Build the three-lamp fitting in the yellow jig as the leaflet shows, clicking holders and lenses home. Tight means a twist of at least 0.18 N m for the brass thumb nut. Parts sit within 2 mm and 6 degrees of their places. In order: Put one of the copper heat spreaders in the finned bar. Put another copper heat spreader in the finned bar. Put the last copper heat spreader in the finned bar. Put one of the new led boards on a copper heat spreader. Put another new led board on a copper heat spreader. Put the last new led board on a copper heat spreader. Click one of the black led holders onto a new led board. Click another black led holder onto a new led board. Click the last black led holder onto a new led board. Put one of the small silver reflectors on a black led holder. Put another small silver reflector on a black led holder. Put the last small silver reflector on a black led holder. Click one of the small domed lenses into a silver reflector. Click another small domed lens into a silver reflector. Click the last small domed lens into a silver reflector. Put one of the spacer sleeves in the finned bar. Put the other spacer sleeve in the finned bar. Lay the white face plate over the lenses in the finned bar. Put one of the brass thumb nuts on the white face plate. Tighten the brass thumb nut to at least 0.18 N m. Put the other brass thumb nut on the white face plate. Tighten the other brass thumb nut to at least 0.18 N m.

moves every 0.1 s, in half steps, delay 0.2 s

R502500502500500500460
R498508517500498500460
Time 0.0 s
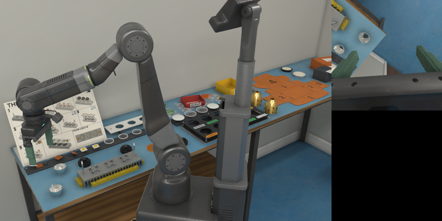C527 R394675508500600500481500402110e478578511

R491522541500496498460
R483538568503486493500
R477552589507472486460
R478558599510460481468
R477558604512452479500
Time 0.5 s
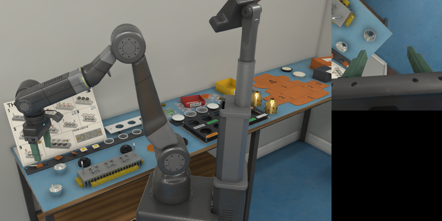C527 R390683521506600502493503400058e468581514

R477556604511448477500
R475558606513446475500
R475558606513444475500
R475556606513444476500
R475554606513444476500
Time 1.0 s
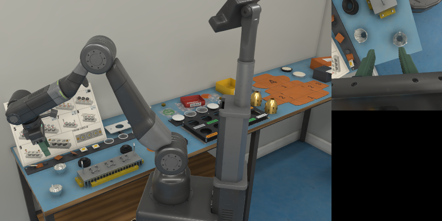C527 R383701553524595521546508412044e445593520

R473552605513446476500
R469554606514448478500
R469552606512452481500
R473546590509464486500
R481538568506478490500
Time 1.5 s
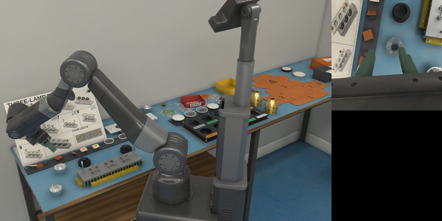C527 R375716581528586543582501443044e427608530

R489524540505488497500
hold
R500498500
R500496498500500500500
hold
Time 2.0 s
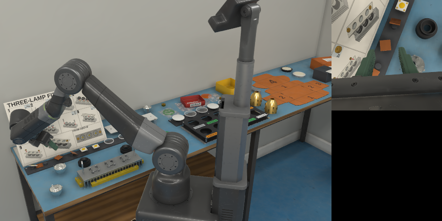C527 R373721589527584547586500450044e423614534

R502500500
R505514505
R507538513
R506552519
R504554519500498500500
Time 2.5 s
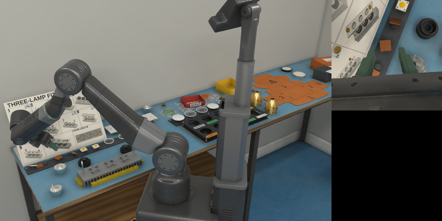C527 R373726591528584547586500450044e421616536

R505536513
R503514505
hold
hold
hold
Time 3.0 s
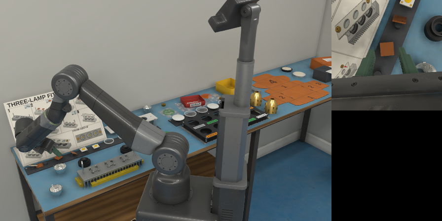C527 R374733593527584547587500450044e418621538

hold
hold
R504496499
hold
R502498500
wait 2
R506510507
R513528520500500502500
R513532522
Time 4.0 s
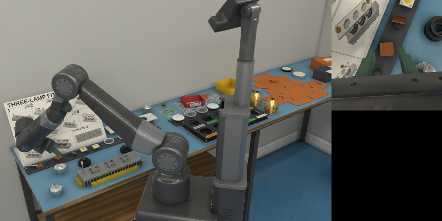C527 R374734594527584547587500450044e418621538

R509522510
R504510501
hold
hold
R500500500500500500481
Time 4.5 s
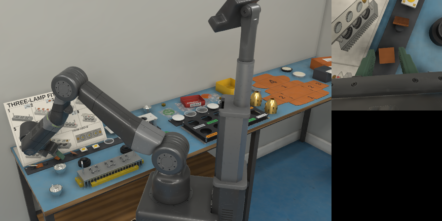C527 R376739597527584547587500450044e417623541

hold
R502498500
hold
hold
hold
hold
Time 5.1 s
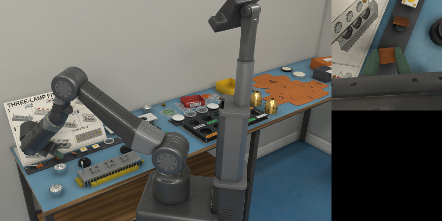C527 R376739597527584547587500450029e417624541

R502498498500500500494
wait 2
R502496500
R506478499
R519458494500502500500
R564454473500510500500
R609464455500520500500
R624472449500528500500
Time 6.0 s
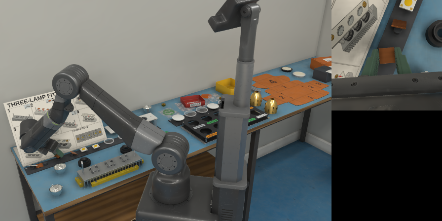C527 R379733595528584547586500449029e422616539

R620480450500532500500
R618486450500532498500
R618486450498532498500
R618482450498532498500
R612482452500528498500
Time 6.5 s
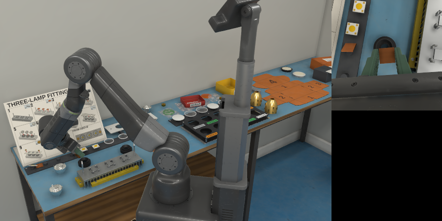C527 R411727582538584538570501428029e435601534

R592488461500518500500
R566494473500510500500
R536496486
R513498495
hold
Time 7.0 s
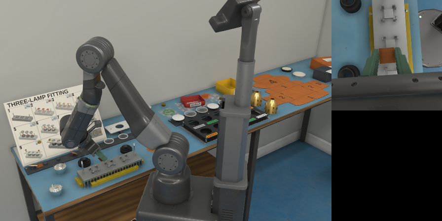C527 R435724572545584531556500417029e445593531

hold
hold
R514514509
R524528517
R522528515
R514522509
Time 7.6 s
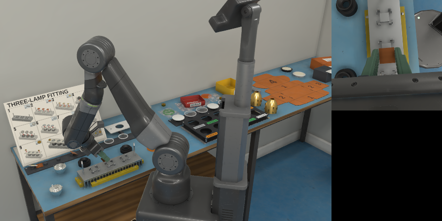C527 R437726573545584530556500417029e443595533

R509520504
R504516501500500500510
R500510500500500500508
hold
R502502500
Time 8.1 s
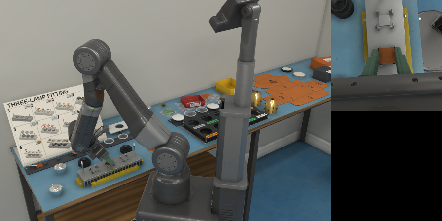C527 R440732575545584530556500417030e439598536

hold
hold
R502498498
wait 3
R500480502
R494464508500500502507
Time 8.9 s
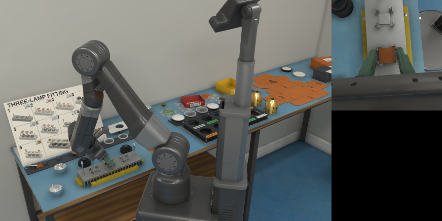C527 R439733575545584530556500417037e439598536

R462468529497500505500
R428482553492498508500
R408494566482496520500
R404502565475492532500
R404506565470490540500
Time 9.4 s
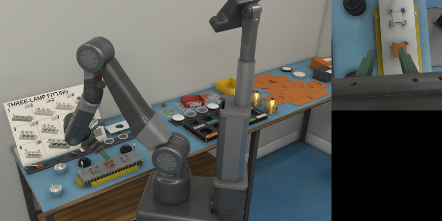C527 R428727583540588527557499418044e443597541

R404510565467490544500
R406514565469490542500
R411518559472490539500
R429520547478492530500
R452518532484496520500
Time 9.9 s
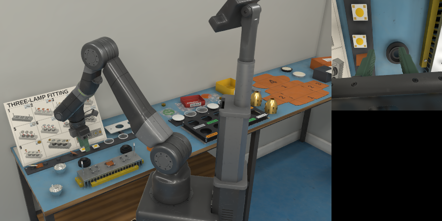C527 R402730601504600501564498423044e442603558

R474510514492498512500
hold
hold
hold
hold
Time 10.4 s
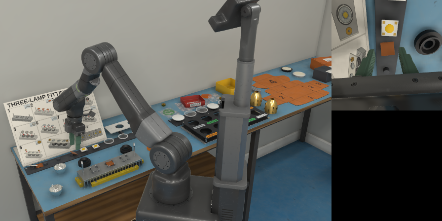C527 R393733608490599491566500425044e441608563

hold
hold
R501500496
hold
R502498498
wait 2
R499520496
R497540495
R497538495
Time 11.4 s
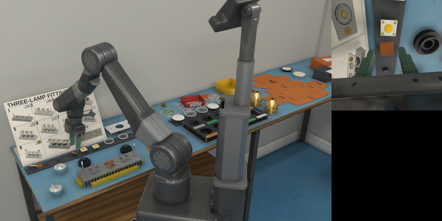C527 R393735607490599491566500425044e440609564

R499520496
R502506498
hold
hold
R502498498502498500481
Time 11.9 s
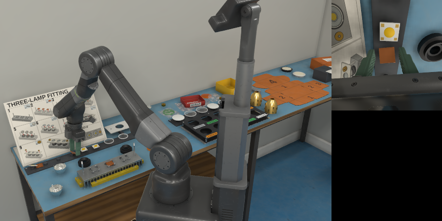C527 R392741607490599491566500425044e437612565

hold
R502498498500500500500
hold
hold
hold
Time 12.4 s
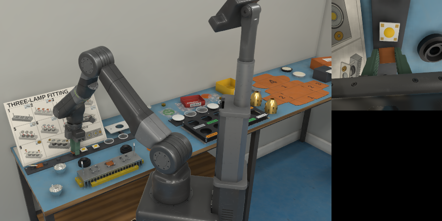C527 R392741607491599491567500426029e437612565

R502498498500500500494
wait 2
R507476496
R518454490502500500500
R557446471505502495500
R598454451511504485500
R617464445519506475500
R615474447525508466500
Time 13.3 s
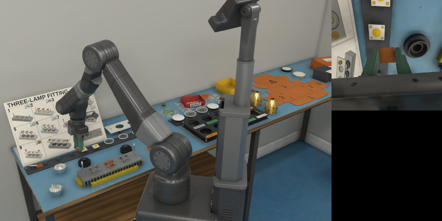C527 R404731601496600496566500425029e445601558

R614482451530510460500
R618484452533510457500
R619484454532508460500
R613484458529508465500
R593488466522508472500
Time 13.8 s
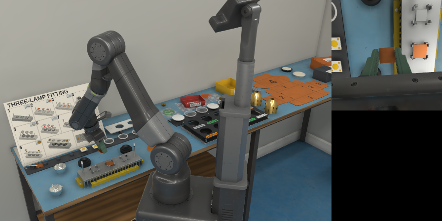C527 R439725586534591523558499419029e451592543

R566494477514504480500
R536500488506502490500
hold
hold
hold
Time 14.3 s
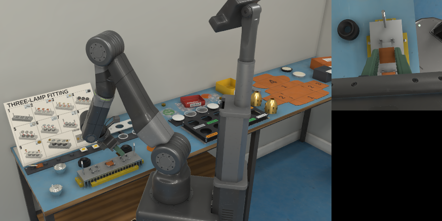C527 R451724582545584530556500417029e451591540

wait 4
R514514509
R526528517
R524530513
R514524507
R507518503
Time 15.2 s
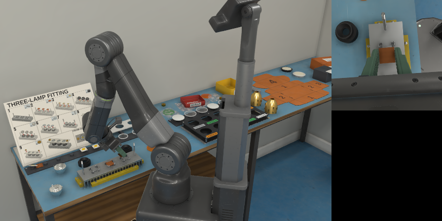C527 R454728584545584530556500417029e448594544

R504514501500502500510
R502510500500502500508
R500506498
hold
hold
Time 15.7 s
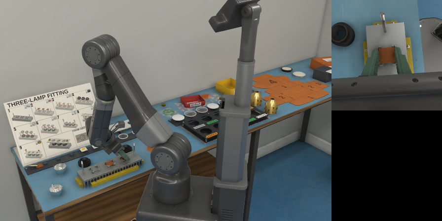C527 R455733585545584530555500417029e445597546

hold
hold
hold
hold
hold
hold
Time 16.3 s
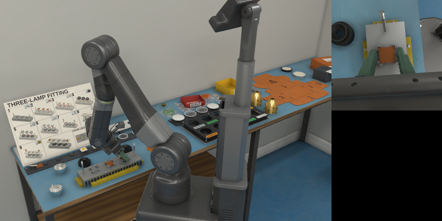C527 R455733585545584530555500417037e445597546

R500472498500502500500
R491446498502512500507
R458450495502548500500
R422472491500580500500
R409490490498588500500
R418500490498582500500
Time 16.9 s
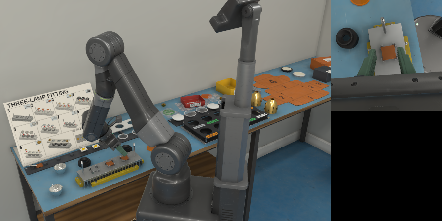C527 R448724585551584519533501406044e447595545

R426504488500578500500
R427504488500578498500
R428506490500578500500
R426508492500576500500
R428508492500576500500
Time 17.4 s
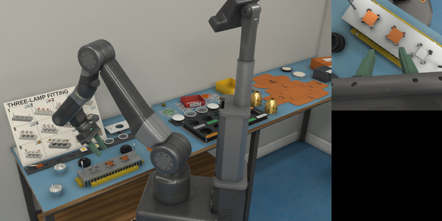C527 R424725582548584474451500413044e439605555

R426510492500578502500
R426510492500578502500
R427508494500578502500
R425508497500578502500
R424508499500578502500
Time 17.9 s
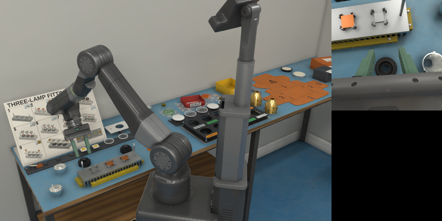C527 R403727580518584449405500468044e437611563

R422508501500578500500
R421508504500578500500
R417506507502578502500
R416506509502578502500
R414508511502578502500
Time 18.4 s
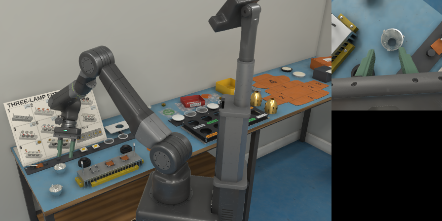C527 R383730581483584448406501533044e437612565

R415512513502578502500
R425520513502568502500
R443528509502554502500
R470520505502532502500
hold
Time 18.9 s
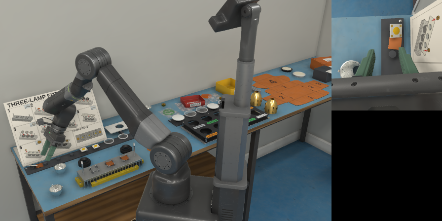C527 R359734585453584473451501587044e433614560

R502498500
hold
R500502498500500500500
R490518492
R478532486
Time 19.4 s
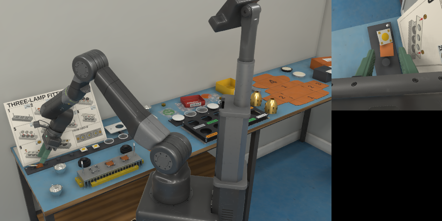C527 R358736585451584475456500590044e432614560

R483532488
R495520495
R502508500
hold
hold
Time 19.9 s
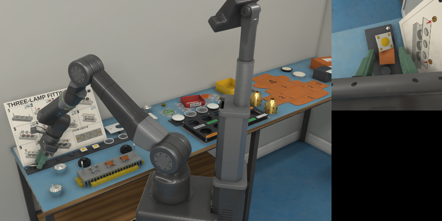C527 R355742583451584475455500590044e428619560

R502502500502500500481
hold
hold
hold
hold
R503504497500500500494
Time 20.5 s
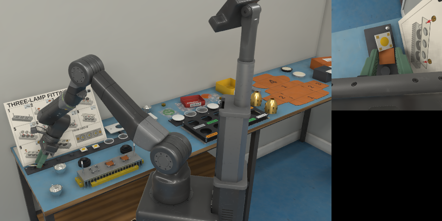C527 R355742584451584476456500590029e428619560

hold
hold
R503500497507500484500
R505496497514500470500
R503494497517500467500
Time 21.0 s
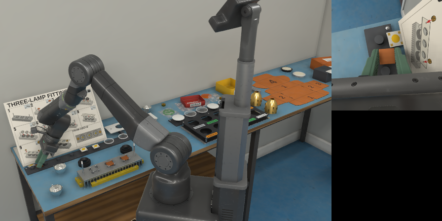C527 R355742584455586477456501590029e428619559

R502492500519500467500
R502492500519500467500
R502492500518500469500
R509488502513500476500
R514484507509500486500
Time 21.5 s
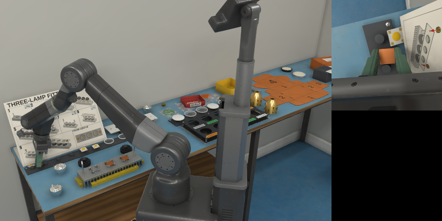C527 R355740584486599493456500590029e422620550

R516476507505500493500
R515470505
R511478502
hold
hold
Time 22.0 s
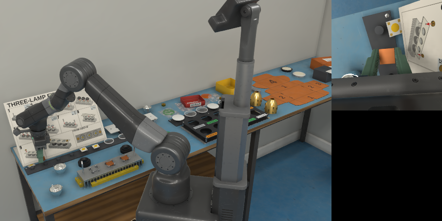C527 R358735585491599496456500590030e424617548

hold
R527482494497498505500
R558466487494496510500
R591464477491496516500
R612478470486494522500
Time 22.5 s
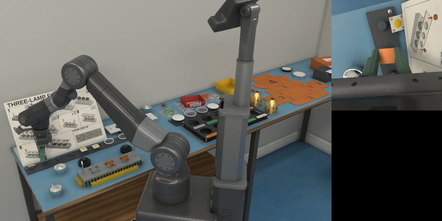C527 R367731583486599493454500589029e429611548

R621486466485492524500
R623488466483492524500
R625488463483492524500
R625486463485492524500
R623482464485492524500
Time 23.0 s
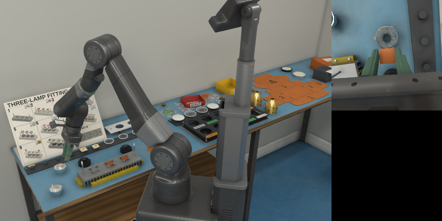C527 R396727575466592479449500586029e451594551

R619482465486492520500
R600488471492494512500
R575494477
R542498486
hold
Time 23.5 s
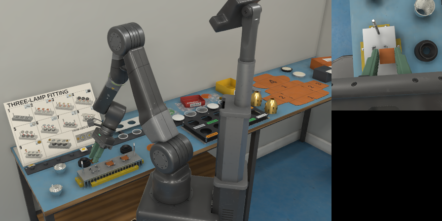C527 R426724566454584470444499583029e468587554

hold
hold
R488514491
R476526483
R478528483
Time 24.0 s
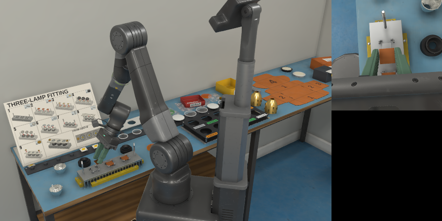C527 R426725566455584470444500583029e468587555

R487524489
R495518495
R500514498500500500510
R502510498500502500508
R502506498
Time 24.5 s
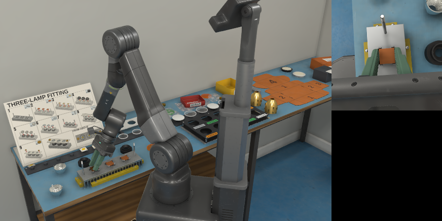C527 R422732563455584470444500583029e461592558

hold
hold
hold
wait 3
R500476500500494500500
R494454499500484500504
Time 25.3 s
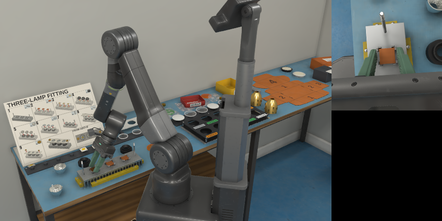C527 R422733563455584470445500583037e461592559

R478460501500452500500
R460478505498420500500
R457494510498412500500
R463500508498418500500
R466502506498422500500
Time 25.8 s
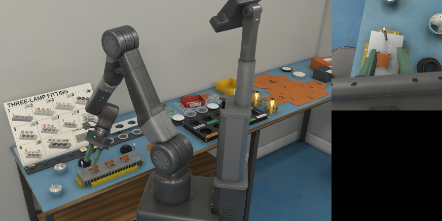C527 R416725564471584453415500552041e456594557

R469502507498424500500
R471502507498424500500
R471502507498424500500
R471502509498424500500
R473502508500424500500
